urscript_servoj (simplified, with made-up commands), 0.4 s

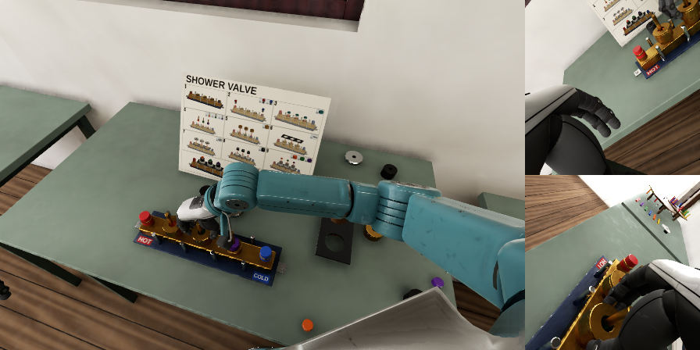R joints 46 20 -69 99 38 -60 15, 422 24 78, 0 1 -100, 58 81 0, 41, tips 16 19 124, 24 74 125, 7 74 125. L joints 54 99 -81 125 72 -25 7, 341 390 154, 0 0 -100, -90 44 0, 56, tips 15 -11 124, 24 -82 126, 6 -83 125. Torso joints 409. Base. Head -19 50. Camera 110 -24 621, 61 -20 -77, -32 -95 0
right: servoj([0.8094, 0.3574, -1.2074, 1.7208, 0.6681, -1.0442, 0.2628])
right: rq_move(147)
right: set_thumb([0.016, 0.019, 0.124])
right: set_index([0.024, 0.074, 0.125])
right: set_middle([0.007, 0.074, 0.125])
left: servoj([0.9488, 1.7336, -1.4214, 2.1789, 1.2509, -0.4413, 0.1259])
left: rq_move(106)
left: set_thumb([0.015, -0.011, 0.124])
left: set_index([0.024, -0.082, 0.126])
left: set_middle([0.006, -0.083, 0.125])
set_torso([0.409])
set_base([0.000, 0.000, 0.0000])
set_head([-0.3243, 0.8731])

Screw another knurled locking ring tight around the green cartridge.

right: servoj([0.7576, 0.3250, -1.1838, 1.7470, 0.5021, -1.1276, 0.4522])
right: rq_move(187)
right: set_thumb([0.016, 0.037, 0.120])
right: set_index([0.023, 0.065, 0.123])
right: set_middle([0.006, 0.065, 0.122])
left: servoj([0.9487, 1.7331, -1.4211, 2.1778, 1.2524, -0.4414, 0.1245])
left: rq_move(107)
left: set_thumb([0.016, -0.011, 0.124])
set_base([0.000, 0.000, -0.0003])
